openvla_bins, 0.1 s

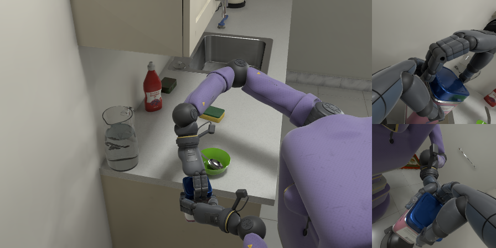R 31 174 1098, -1 82 57, 19 56 -81, 76, tips 17 -6 106, 26 86 107, 7 86 107. L 35 209 1113, -20 -32 93, 98 -13 16, 67, tips 6 0 105, 26 -83 107, 7 -83 107. Camera 929, 0 -81 -58

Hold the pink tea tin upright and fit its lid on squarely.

128 127 128 128 128 128 188 128 128 128 128 128 128 128 128 128 128 128 128 128 128 128 161 128 128 128 128 128 128 128 128 128
